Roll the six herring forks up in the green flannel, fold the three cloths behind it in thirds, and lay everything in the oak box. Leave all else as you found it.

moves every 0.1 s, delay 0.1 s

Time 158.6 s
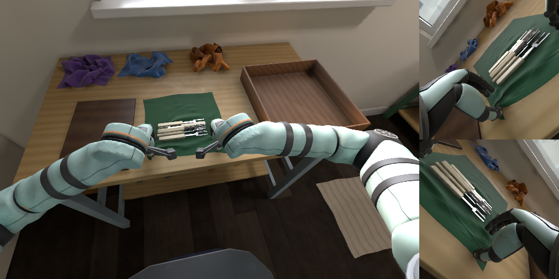C557 R512618324500600502482498598042t513512604i518567605m503567606e591580295 L466615316500600502518502402032t512483604i518438606m503438605e406593259

R500502499
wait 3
Rt501500500
hold
hold
Rm500499500
R500501500t501505500i500497500m500498500
R500501502t501510499i500493499m500496499
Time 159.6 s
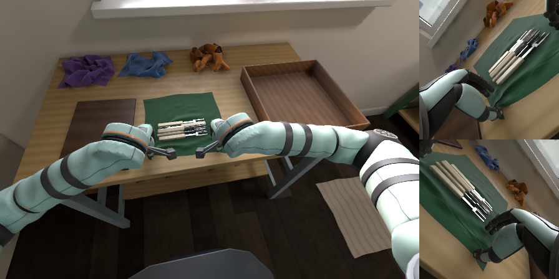C557 R512618324500600502482498598042t512512604i518567605m503567606e591580295 L466615316500600502518502402032t512483604i518438606m503438605e406593259

R500502502t501514499i500491499m500495499
R500501502t501513498i500492499m500495499
R500501503t501511498i500494499m500495499
R499501503t501508498i500495499m500495499
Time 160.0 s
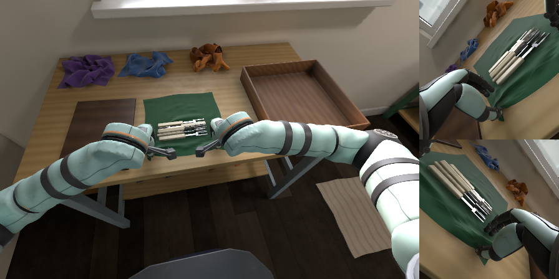C557 R512618325500600502482498598026t513521603i518559605m503562605e591580295 L466615316500600502518502402032t512483604i518438606m503438605e406593259

R499501502t500506499i500496499
R500501501t500504500i500497500m500497500
R500501501t500503500i500498500m500498500
R500501502t500503500i500497500m500497500
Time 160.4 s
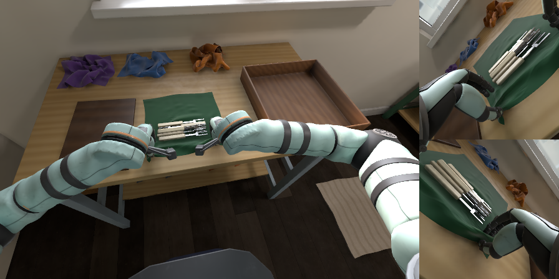C557 R512618326500600502482498598013t514529602i518553603m503557604e591580295 L466615316500600502518502402032t512483604i518438606m503438605e406593259

R499501502t500503500m500497500
R499501502t500503500i500498500
R500502502t500503500i500498500m500498501
Ri500498500m500498500
